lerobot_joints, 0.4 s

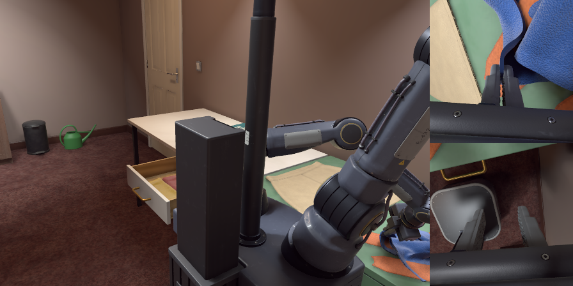R joints -3 6 -25 130 -26 37 3, 308 -331 998, 5 -1 -100, -11 -99 0, 40. L joints -40 93 3 50 -58 76 43, 528 -90 838, 30 56 -77, -37 -68 -63, 3. Torso joints 592. Base. Camera -522 -544 1491, 54 77 -33, 82 -57 2
{"right_j1.pos": -2.7, "right_j2.pos": 5.5, "right_j3.pos": -25.4, "right_j4.pos": 129.7, "right_j5.pos": -26.0, "right_j6.pos": 37.1, "right_j7.pos": 3.3, "right_grip.pos": 37, "left_j1.pos": -39.6, "left_j2.pos": 92.8, "left_j3.pos": 2.6, "left_j4.pos": 49.9, "left_j5.pos": -58.0, "left_j6.pos": 76.3, "left_j7.pos": 43.5, "left_grip.pos": 3, "t1.pos": 592.1, "forward.pos": 0.0, "left.pos": 0.0, "turn_left.pos": 0.0}

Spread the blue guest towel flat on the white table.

{"right_j1.pos": -2.7, "right_j2.pos": 5.6, "right_j3.pos": -25.4, "right_j4.pos": 129.7, "right_j5.pos": -25.9, "right_j6.pos": 37.0, "right_j7.pos": 3.2, "right_grip.pos": 37, "left_j1.pos": -40.2, "left_j2.pos": 88.2, "left_j3.pos": 2.6, "left_j4.pos": 53.6, "left_j5.pos": -57.4, "left_j6.pos": 77.3, "left_j7.pos": 42.9, "left_grip.pos": 1, "t1.pos": 592.1, "forward.pos": 0.0, "left.pos": 0.1, "turn_left.pos": 0.0}
